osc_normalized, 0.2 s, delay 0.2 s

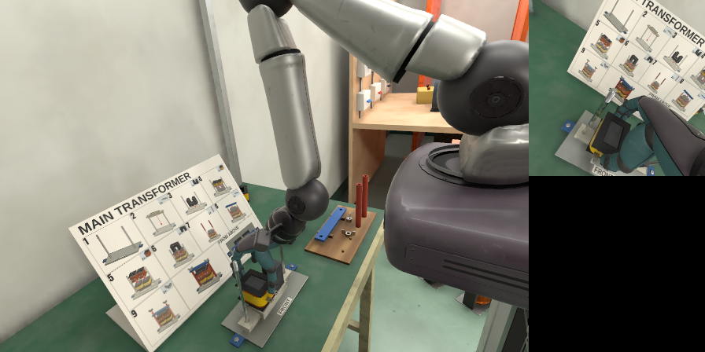R 400 132 87, -1 15 -99, 100 2 -1, 63, tips 15 7 125, 23 85 126, 6 85 125, -10 43 56, -22 41 51. Base. Camera 85 463 539, 55 -72 -42, -82 -56 -12

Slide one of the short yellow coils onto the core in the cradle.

[0.000, 0.000, 0.000, 0.000, 0.000, 0.000, 0.00, 0.000, 0.000, 0.000, 0.000, 0.000, 0.000, 0.000, 0.000, 0.000, 0.000, 0.000, 0.000, 0.000, 0.000, 0.000, 0.000, 0.000, 0.000]
